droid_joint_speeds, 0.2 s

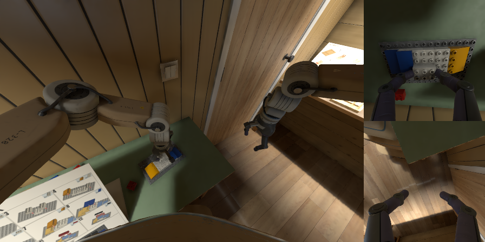R joints 104 41 -115 99 -73 7 139, 400 -319 152, 0 0 -100, 99 15 0, 66, tips 0 -42 146, 0 41 146. L joints 87 -1 -114 85 -70 -9 126, 377 94 49, 11 8 -99, -64 77 -1, 42, tips 0 29 146, 0 -29 146. Torso joints 556. Base. Head 0 48. Camera 98 -2 623, 67 0 -75, 0 -100 0

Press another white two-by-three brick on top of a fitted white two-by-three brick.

[0.00, 0.00, 0.00, 0.00, 0.00, 0.00, 0.00, 0.48, 0.000, 0.000, 0.000, 0.000, 0.000, 0.000, 0.02, 0.01, 0.02, 0.02, -0.02, 0.01, 0.01, 0.64, 0.000, 0.052, 0.011, 0.000, -0.067, 0.011, 0.001, 0.000, 0.000, 0.00, 0.00, 0.00]
